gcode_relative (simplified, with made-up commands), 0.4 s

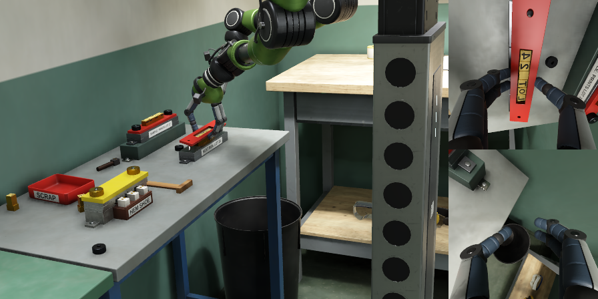R 543 -297 110, 56 -9 -82, 50 -75 43, 37, tips 0 -28 145, 12 27 147, -12 26 146. L 448 -37 59, 19 -1 -98, 98 0 19, 35, tips 0 26 145, 12 -26 147, -12 -26 147. Base. Camera -350 1433 519, 43 -85 -30, -90 -43 -6

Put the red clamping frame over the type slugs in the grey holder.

T1 G91 G1 X0.0 Y0.0 Z0.0 A0.0 B0.0 C0.0 S37.0
T2 G91 G1 X1.9 Y0.1 Z-2.3 A0.2 B5.9 C0.0 S20.2
